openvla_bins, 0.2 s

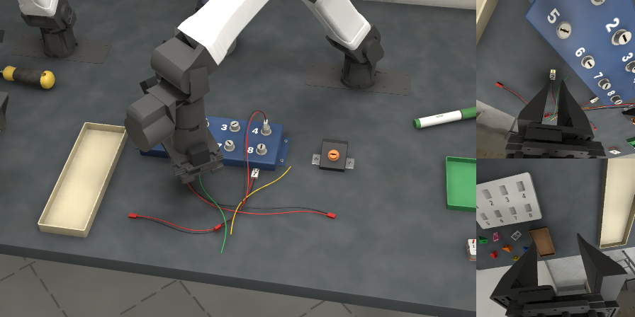R -421 -62 1299, 3 68 73, 98 13 -16, 75. L -89 8 1332, 4 69 72, 91 -32 25, 20. Camera 1000, -3 -69 -72

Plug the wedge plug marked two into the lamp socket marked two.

128 128 128 128 128 128 255 128 131 129 130 119 116 68
